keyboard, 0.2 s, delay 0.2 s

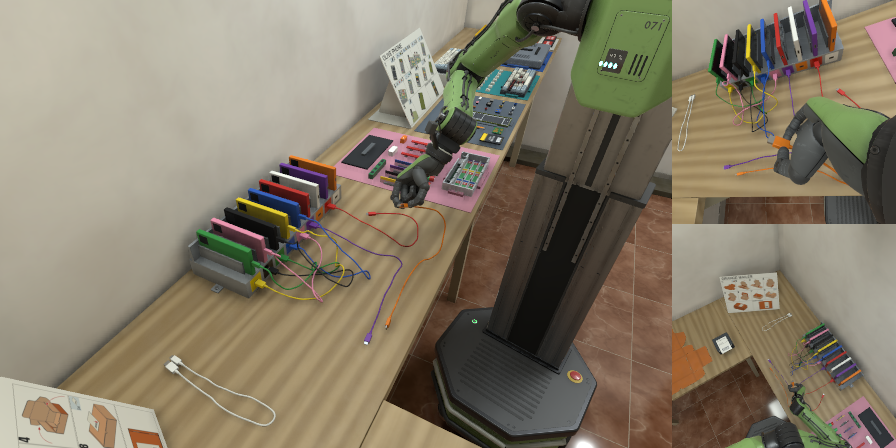R 151 616 810, -19 62 -76, -62 52 58, 4, tips 18 33 106, 18 59 109, 7 45 62, -10 44 55. Base. Camera 789, -2 63 78, 100 2 0

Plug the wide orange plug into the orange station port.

> a9 f18 w17 i5 e6 l2 x4
